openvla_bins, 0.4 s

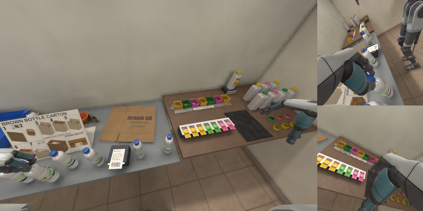R 506 81 451, 0 70 72, 0 -72 70, 119, tips 21 -14 152, 30 130 154, 6 130 155. L -604 276 466, 0 70 72, -93 26 -25, 18, tips 21 -39 153, 34 -76 155, 8 -79 154. Base. Head 0 46. Camera 1532, 0 -70 -72

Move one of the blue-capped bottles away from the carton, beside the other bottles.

128 128 128 128 128 128 255 128 128 128 128 128 128 128 128 128 128 145 146 128 128 128 7 127 145 135 130 119 132 128 121 132 128 128 128 128 128
